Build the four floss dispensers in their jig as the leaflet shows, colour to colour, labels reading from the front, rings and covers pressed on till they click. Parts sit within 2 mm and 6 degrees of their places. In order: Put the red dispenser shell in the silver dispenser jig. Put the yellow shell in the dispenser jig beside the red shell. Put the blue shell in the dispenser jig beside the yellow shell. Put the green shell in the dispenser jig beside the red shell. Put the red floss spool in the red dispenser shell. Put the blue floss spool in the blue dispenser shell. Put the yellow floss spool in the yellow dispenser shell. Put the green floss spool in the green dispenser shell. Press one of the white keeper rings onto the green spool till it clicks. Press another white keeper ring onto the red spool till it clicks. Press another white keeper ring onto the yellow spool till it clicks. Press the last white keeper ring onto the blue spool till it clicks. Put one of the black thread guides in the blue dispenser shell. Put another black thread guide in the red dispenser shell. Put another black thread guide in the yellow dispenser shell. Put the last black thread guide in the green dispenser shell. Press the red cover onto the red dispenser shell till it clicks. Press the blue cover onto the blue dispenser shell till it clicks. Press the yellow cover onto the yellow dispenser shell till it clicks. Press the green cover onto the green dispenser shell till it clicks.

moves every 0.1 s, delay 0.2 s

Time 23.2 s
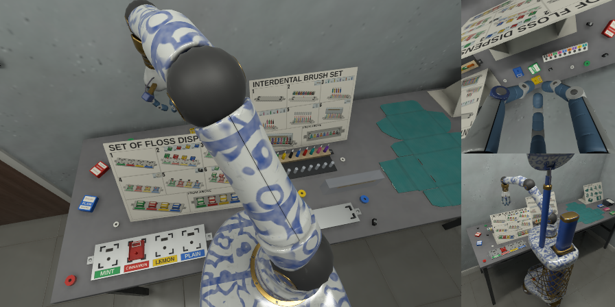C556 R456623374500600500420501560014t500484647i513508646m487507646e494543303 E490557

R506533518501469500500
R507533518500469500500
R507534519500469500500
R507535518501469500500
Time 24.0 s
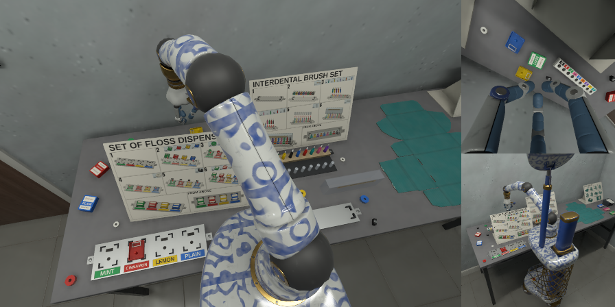C556 R461652390500600500404500472014t500484647i513508646m487507646e495557322 E490557

R506536517500470500500
R506536518500470500500
R507538518501470500500
R506536517501471501500
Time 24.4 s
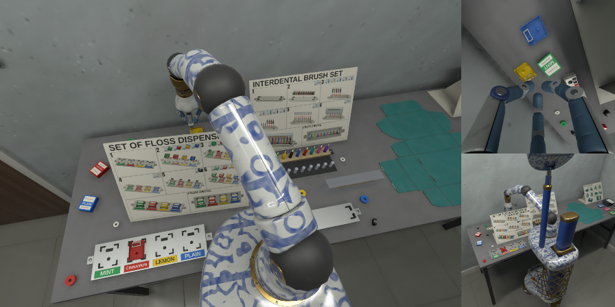C556 R463668398501600499426500433014t500484647i513508646m487507646e496568331 E490557

R504531514501475501500
R504525511501481500500
R503516507501487500500
R502509505501492500500
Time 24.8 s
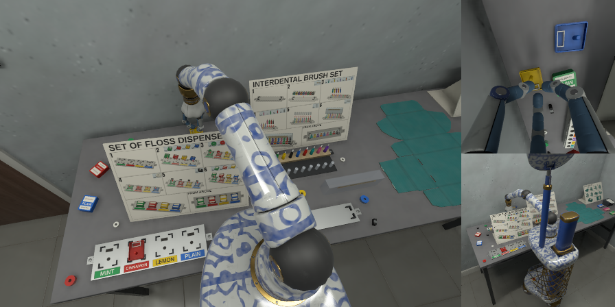C556 R466682404500600499458500409014t500484647i513508646m487507646e498582339 E490557

R501504503
R500501500500499500500
hold
hold
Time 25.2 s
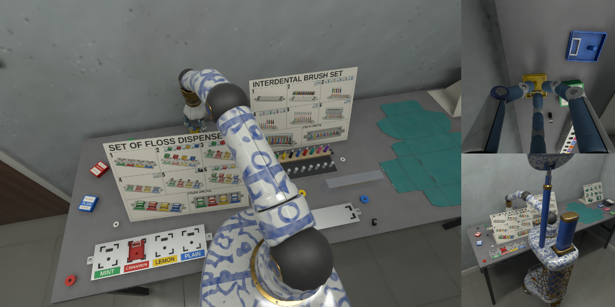C556 R466686406500600500467500406014t500484647i513508646m487507646e499587341 E490557

R499501502500499500500
R499501503500497500500
R499501503500497500500
R499501503500497500500
